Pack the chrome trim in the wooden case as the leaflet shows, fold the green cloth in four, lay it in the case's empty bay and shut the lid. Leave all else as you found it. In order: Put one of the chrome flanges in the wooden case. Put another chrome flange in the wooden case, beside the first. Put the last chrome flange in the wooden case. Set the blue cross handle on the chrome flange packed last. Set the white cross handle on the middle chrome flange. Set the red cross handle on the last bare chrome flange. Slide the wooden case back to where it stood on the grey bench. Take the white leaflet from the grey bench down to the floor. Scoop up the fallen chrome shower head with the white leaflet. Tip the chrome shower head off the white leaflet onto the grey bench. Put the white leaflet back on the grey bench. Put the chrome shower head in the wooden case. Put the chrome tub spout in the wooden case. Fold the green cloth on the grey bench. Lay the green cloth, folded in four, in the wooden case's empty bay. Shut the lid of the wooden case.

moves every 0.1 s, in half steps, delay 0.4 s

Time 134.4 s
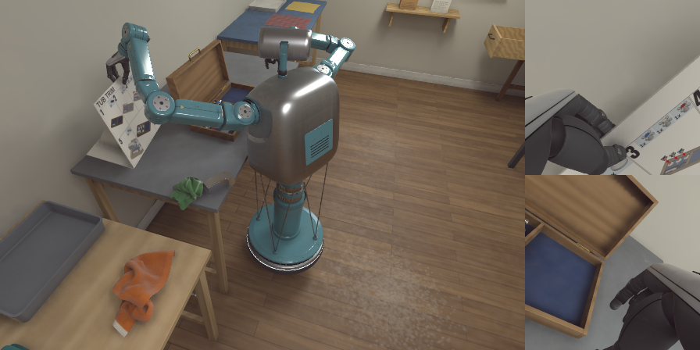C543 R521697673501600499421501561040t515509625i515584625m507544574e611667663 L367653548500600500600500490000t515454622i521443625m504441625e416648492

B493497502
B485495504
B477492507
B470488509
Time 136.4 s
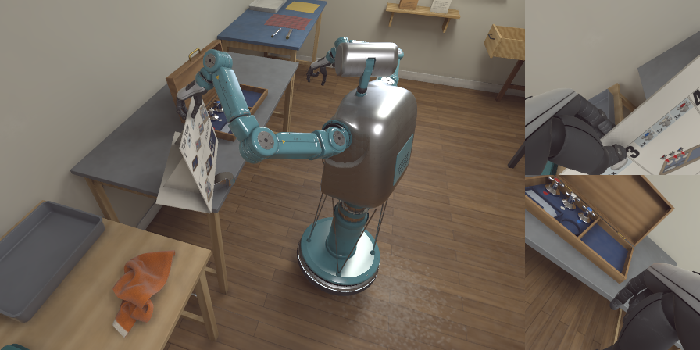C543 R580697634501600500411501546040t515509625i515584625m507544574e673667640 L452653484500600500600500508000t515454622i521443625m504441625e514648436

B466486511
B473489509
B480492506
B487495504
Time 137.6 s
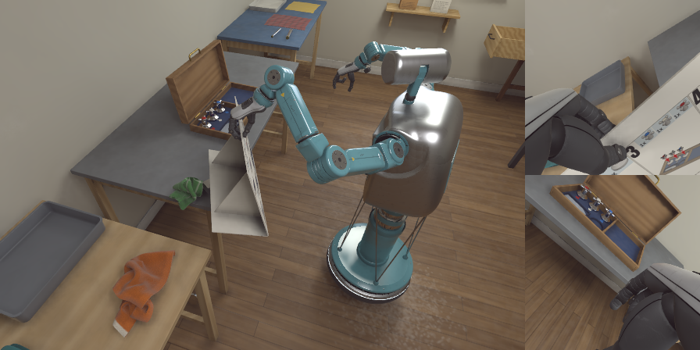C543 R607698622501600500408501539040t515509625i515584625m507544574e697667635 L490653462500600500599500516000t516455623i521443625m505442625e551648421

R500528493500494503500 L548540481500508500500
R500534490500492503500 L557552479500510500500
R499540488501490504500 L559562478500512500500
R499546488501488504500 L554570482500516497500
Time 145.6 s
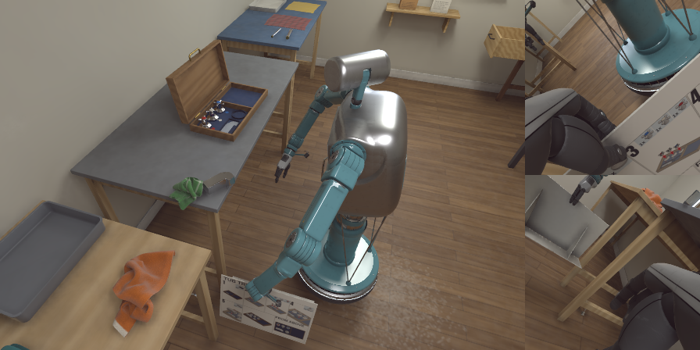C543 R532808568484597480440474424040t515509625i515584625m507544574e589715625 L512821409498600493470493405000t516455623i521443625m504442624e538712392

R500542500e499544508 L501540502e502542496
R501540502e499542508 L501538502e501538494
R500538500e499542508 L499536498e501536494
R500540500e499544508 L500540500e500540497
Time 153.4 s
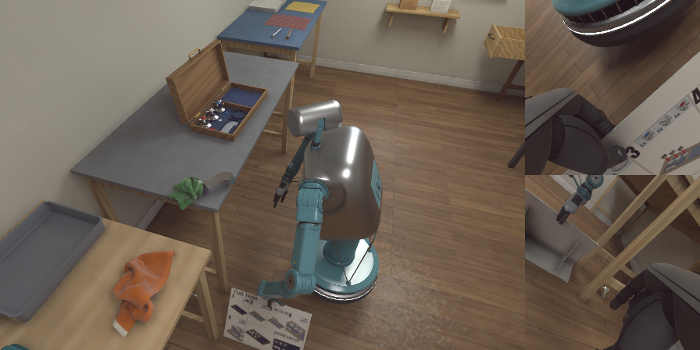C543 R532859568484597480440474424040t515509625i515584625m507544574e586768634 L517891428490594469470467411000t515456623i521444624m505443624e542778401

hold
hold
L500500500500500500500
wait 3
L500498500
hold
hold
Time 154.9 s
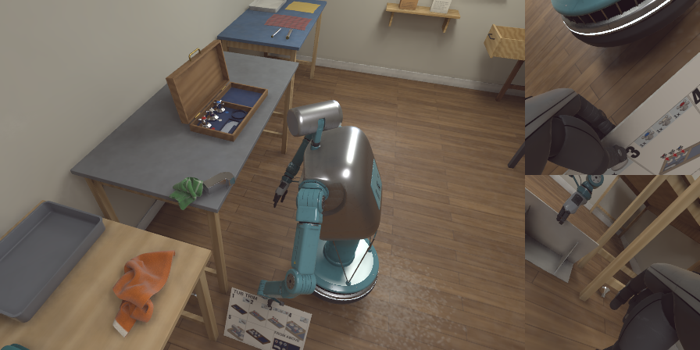C543 R532859568484597480440474424040t515509625i515584625m507544574e586768634 L517891428489594469470467411000t515456623i521444625m505443625e542778400

Lt500502500i500498500m500498500
Lt500502500i500498500m500497500
L500500500t500512501i500491500m500492500
Lt500512501i500492500m500494500
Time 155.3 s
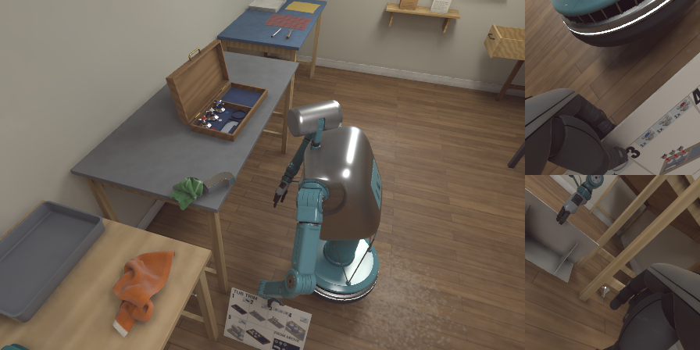C543 R532859568484597480440474424040t515509625i515584625m507544574e586768634 L517891428489594469470467411001t515458623i521442625m505441625e542778400

Lt500510501i500495500
Lt500505500
Lt500503500
hold
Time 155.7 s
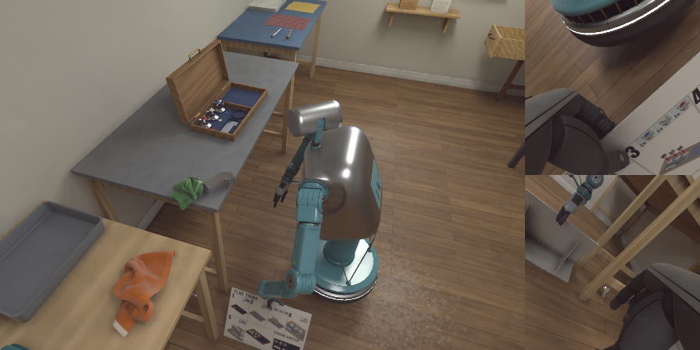C543 R532859568484597480440474424040t515509625i515584625m507544574e586768634 L517891428490594469470467411017t515467624i521435625m505434625e542778400

L501500502
L503498508498500501500
L516496508496502505500
L536494501494506512500
L557492489494508519500
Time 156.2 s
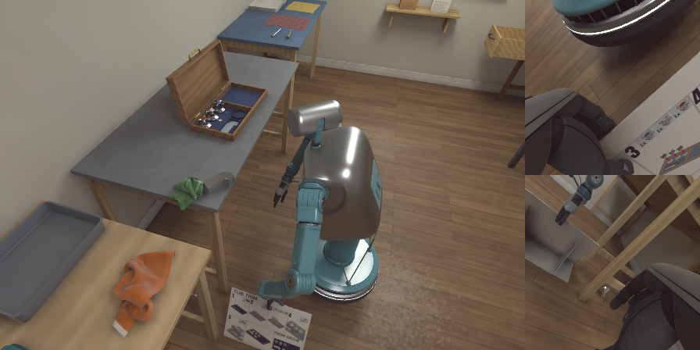C543 R532859568484597480440474424040t515509625i515584625m507544574e586768634 L517891428489594469470467411023t515472624i521433625m505434625e542778400

L572496483497510525500
L579498478498512527500
L579500478498514527500
L573502474499514526500
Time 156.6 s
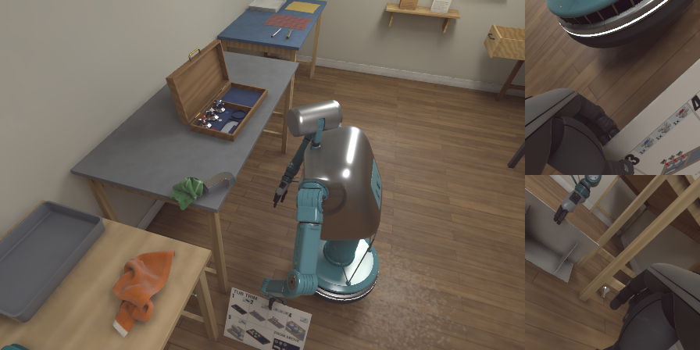C543 R532859568484597480440474424040t515509625i515584625m507544574e586768634 L522890429483592466470462412024t515472624i521433625m505434625e547775398

L569504475501512524500
L565504476501512524500
L565504476501510524500
L555510476501510522500
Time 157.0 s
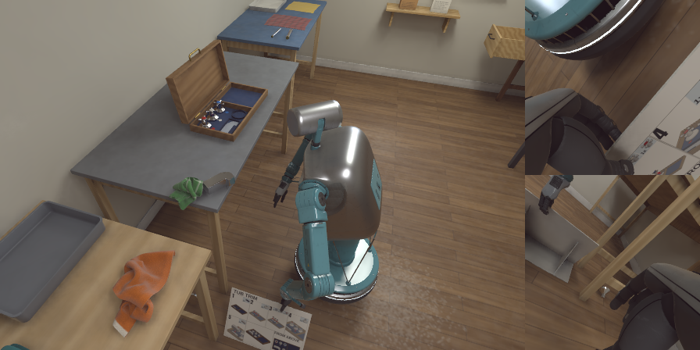C543 R532859568484597479440474424040t515509625i515584625m507544574e587768634 L537890424463587467470455416024t515472624i521433625m505434625e566772396

L538518477501506514500
L518522481500504507500
L505520486
L498514491
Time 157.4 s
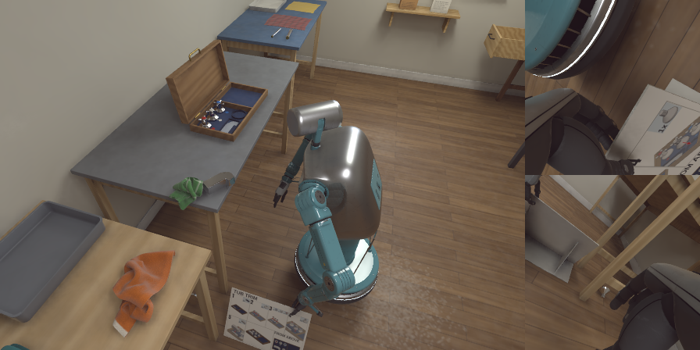C543 R532859568484597479440474424040t515509625i515584625m507544574e587768634 L550890419446580472472451417024t515472624i521433625m505434625e582771401

hold
hold
hold
L499502498
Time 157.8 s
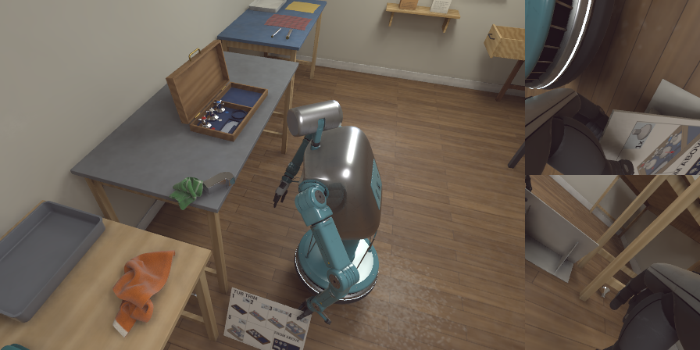C543 R532859568485597480440474424040t515509625i515584625m507544574e586768634 L554894416442577474472450418024t515472624i521433625m505434625e581773404

L499504498
L498506497
L498506497
L499506496
L500506497
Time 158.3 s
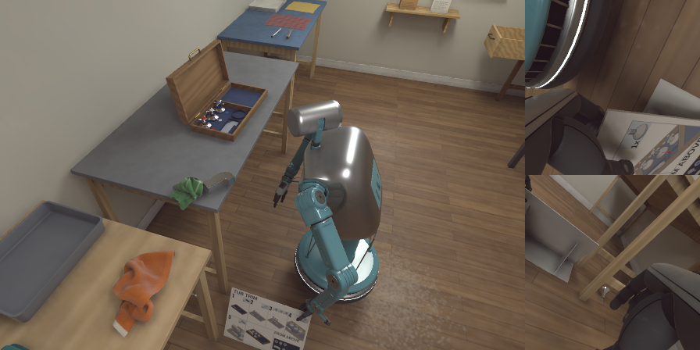C543 R532859568484597480440474424040t515509625i515584625m507544574e586768634 L553895415442577473472450418024t515472624i521433625m505434625e581774404

L499506498
L499508498
L499508496
L499506496
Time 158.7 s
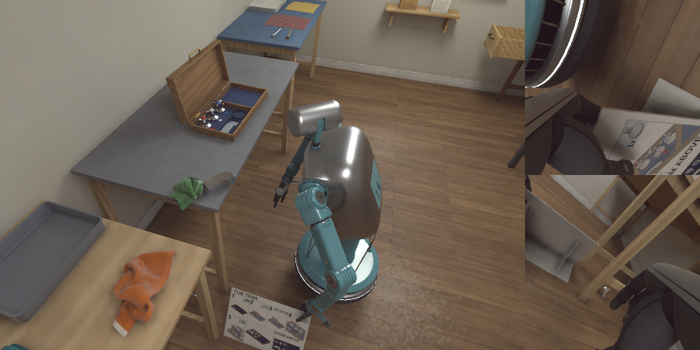C543 R532859568484597480440474424040t515509625i515584625m507544574e586768634 L553896415442577473472450418024t515472624i521433625m505434625e580775404

L498506497
L498506497
L500506497
L500506497
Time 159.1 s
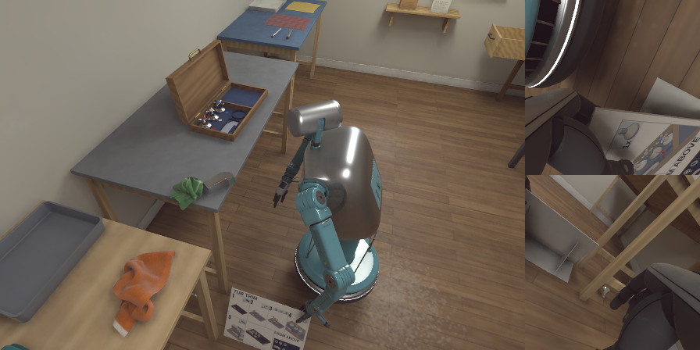C543 R532859568484597480440474424040t515509625i515584625m507544574e586768634 L553898414442577473472450418024t515472624i521433625m505434625e579776405

L499506496
L498506497
L498506497
L500506497
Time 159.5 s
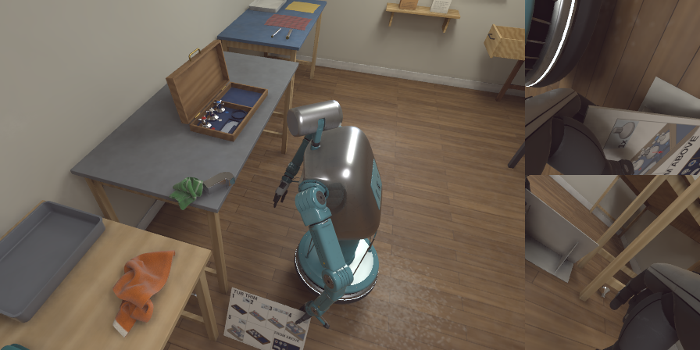C543 R532859568484597480440474424040t515509625i515584625m507544574e586768634 L553899413442577473472450418024t515472624i521433625m505434625e578778405

L500506497
L499506496
L498506497
L498506497
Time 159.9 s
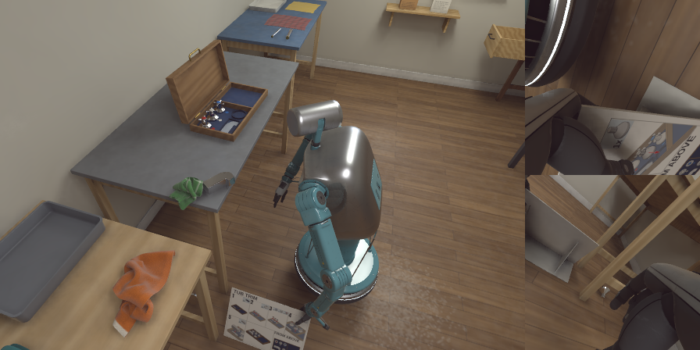C543 R532859568484597480440474424040t515509625i515584625m507544574e586768634 L552900413442577473472450418024t515472624i521433625m505434625e577779406

L500506497
L500506497
L498506497
hold
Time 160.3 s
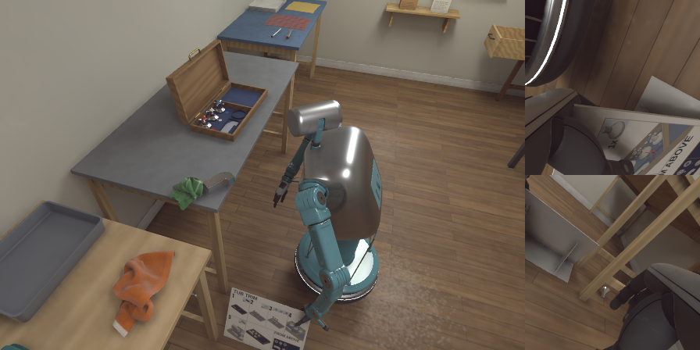C543 R532859568484597480440474424040t515509625i515584625m507544574e586768634 L552901412442577473472450418024t515472624i521433625m505434625e575780407

L500498500
hold
hold
hold
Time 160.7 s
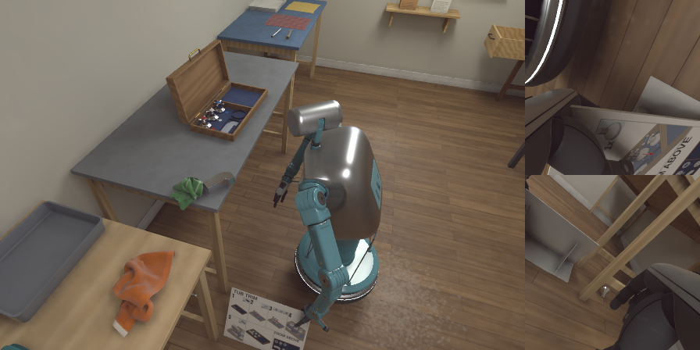C543 R532859568484597480440474424040t515509625i515584625m507544574e586768634 L552903412442577473472451418024t515472624i521433625m505434625e575781407

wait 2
Lt500497500i500503500m500503500
Lt500496500i500504500m500504500
Lt500496500i500504500m500504500
Lt500496500i500504500m499504500
Lt500497500i500504500m499504500
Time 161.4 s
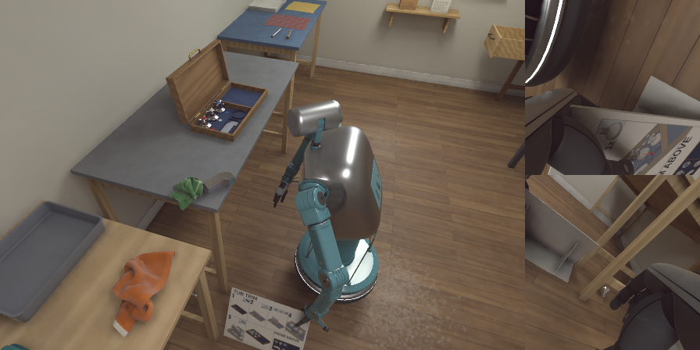C543 R532859568484597480440474424040t515509625i515584625m507544574e586768634 L552902412442577473472450418023t515472624i521434625m505434625e575780407

Lt500497500i500504500m500504500
Lt500496500i500504500m500504500
Li500504500m500504500
Lt500496500i500505500m500504500
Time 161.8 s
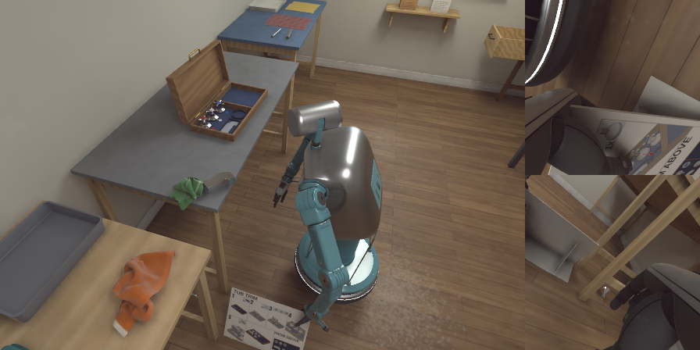C543 R532859568484597480440474424040t515509625i515584625m507544574e586768634 L552902412442577473472450418012t515467624i521439625m504440625e575780407

Lt500501500i500505500m500505500
Li500505500m500505500
Lt500494498i500503498m500501499
Lt502478492i499512494m501505497
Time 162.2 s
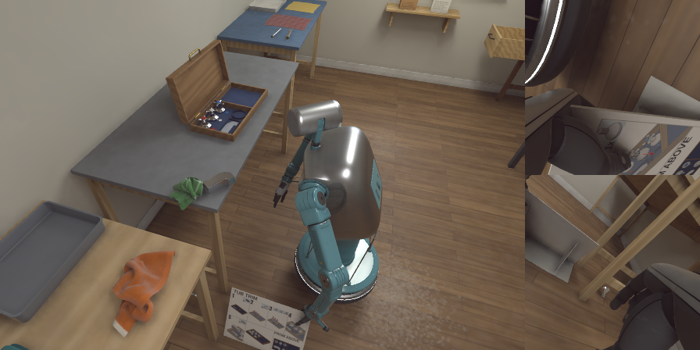C543 R532859568484597480440474424040t515509625i515584625m507544574e586768634 L552902412442577473472450418004t515464624i521444625m504445625e575780407

Lt504465483i498520489m501509494
Lt505461479i498523487m501512493
Lt505463479i498523487
hold
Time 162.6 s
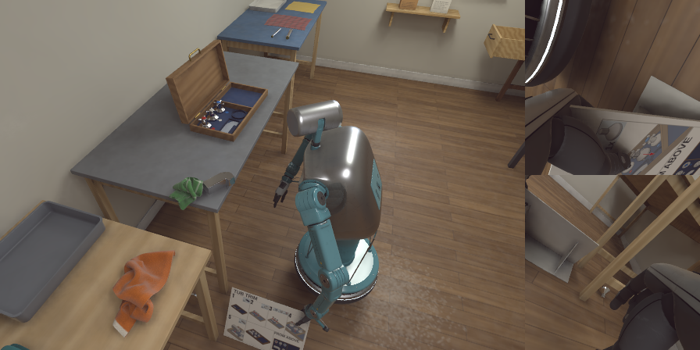C543 R532859568484597480440474424040t515509625i515584625m507544574e586768634 L552902411442577473472450418000t515462624i521449624m504448624e575780407

Lm498512493
hold
hold
L500496500
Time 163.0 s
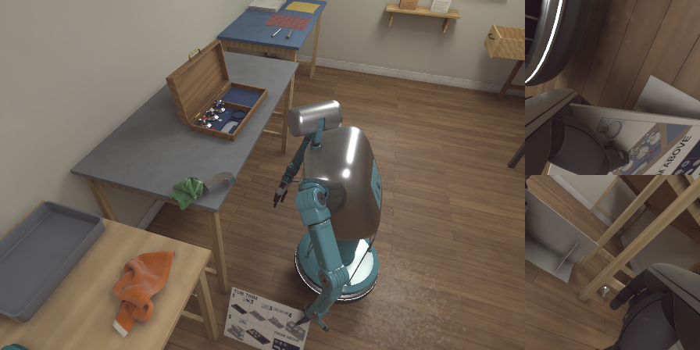C543 R532859568484597480440474424040t515509625i515584625m507544574e586768634 L552902411442577473472450418000t516460624i521449624m508448624e575780407

L500492500
L499488498
L500488500
L500492500
L498494501
Lt506463479m497513493
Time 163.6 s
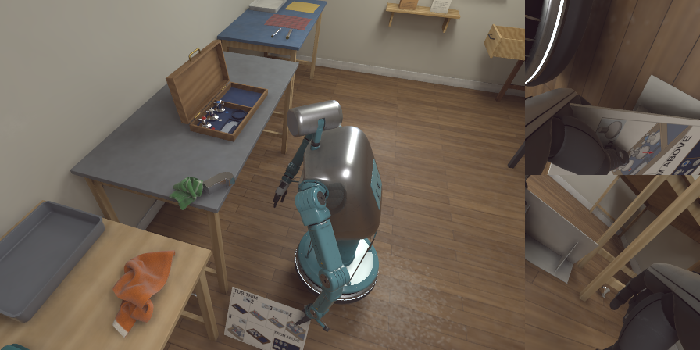C543 R532859568484597480440474424040t515509625i515584625m507544574e586768634 L552901411442577473472450418000t516460624i521449624m508448624e576779406

hold
L500500500
L500500500501500502500
hold
